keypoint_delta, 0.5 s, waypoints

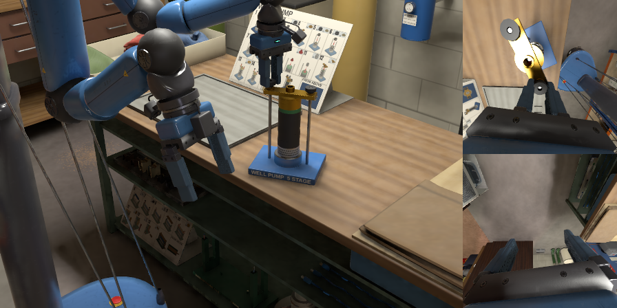R -50 506 817, 30 93 -21, 58 0 82, 94. L 88 544 1353, 0 100 0, -82 0 -57, 25. Base. Camera 794, -1 49 87, 100 2 0

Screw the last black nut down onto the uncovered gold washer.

R500500500 L500501500499501537500501462 B500500500
